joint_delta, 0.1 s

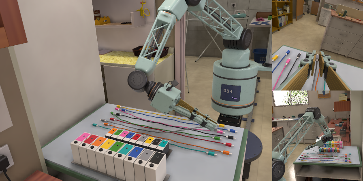R joints 18 58 83 57 82 29, 873 16 112, -5 89 -45, 99 11 11, 10. Torso joints 49. Base. Camera 1692 170 597, -80 -47 -38, -48 87 -7

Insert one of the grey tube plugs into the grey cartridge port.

R489472478440491482490 B500500500
